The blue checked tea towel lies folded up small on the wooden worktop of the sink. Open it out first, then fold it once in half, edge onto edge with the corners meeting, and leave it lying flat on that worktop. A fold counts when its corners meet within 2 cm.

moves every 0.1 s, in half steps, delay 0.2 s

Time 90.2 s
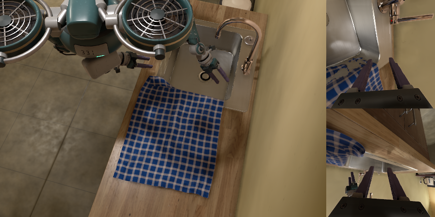C564 R483849488578557526469499595040e386790479 L575845456561573468570432477050e516759503

R486512478500512496500e490496508 L490496476508514494500
R476522464500518494500e472510486 L482494458514520490500
R470526454500522492497e464516472 L477492448518526488500
R467528450502524490500e462520460 L475490444520530488500
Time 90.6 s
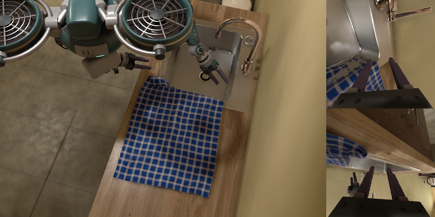C564 R480851484581555520476500597037e385789482 L574845452561572467565431468058e518758502

R471528450502524490497 L477492446518530488500
R484526460502518492500e481520444 L477492448518530488500
R498526472502512498497e504512458 L479492450518530488500
R514522484500506500500e526504480 L480492452520528488500
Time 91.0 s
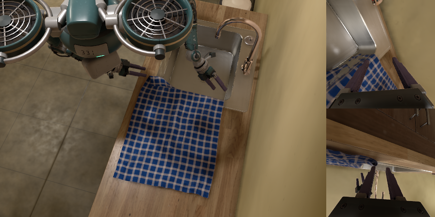C564 R475857475586550508491501600031e379793473 L569843441560572464550432447070e524757497

R526518490500502500497e542498496 L479492450520528488500
R532512492500498500500e546498498 L479492450520530488500
R536506494500496502497 L479492450518530488500
R534502494500494502500 L480494452518530488500
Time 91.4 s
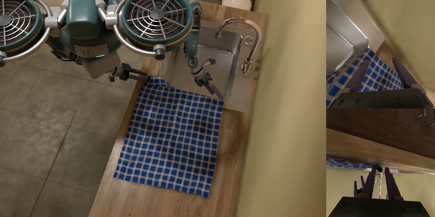C564 R480860472586550507492500600022e386793470 L564841430558572462529438428070e529755489

R534500496500494502497 L477494450520530488500
R530498506500492502500 L480492452520530488500
R524496518500488502497 L480492452520530488500
R516496530500482502500 L480492452520530488500
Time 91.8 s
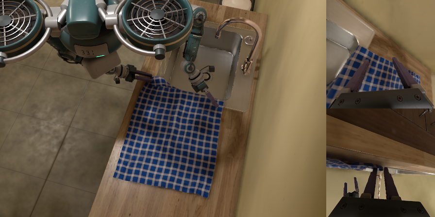C564 R486860472585551510489500599019e393793466 L561840422557572460511445417070e534754481

R510496540500478502497e516500466 L480494452520530488500
R508494546500476502500e516500464 L480492452520530488500
R507494550500476502497e518498472 L478492452520530488500
R506490548500478500500e516496486 L478492452518530488500
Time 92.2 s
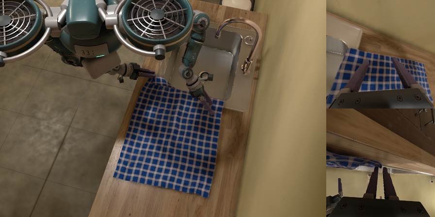C564 R488859480582552523473501596010e396793460 L556838411555573458485459410070e536754473

R504486544502480500497e510496500 L478494452518530490500
R498480536502484500500e494500508 L480494456518528490500
R494472526502490500500e476506518 L484494462514522492500
R490468516500496502500e464508528 L486496470512518492500
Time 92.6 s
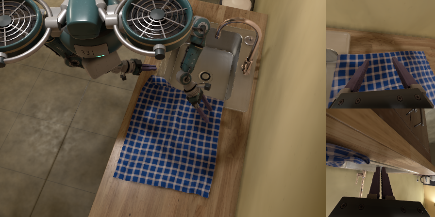C564 R489857488579552533462500592003e398793459 L552837403552574457467471410070e536757469

R488466510 L486496470512518492500
R488464508 L484494460514522490500
R488468506 L480492452518526490500
L477492448520530488500
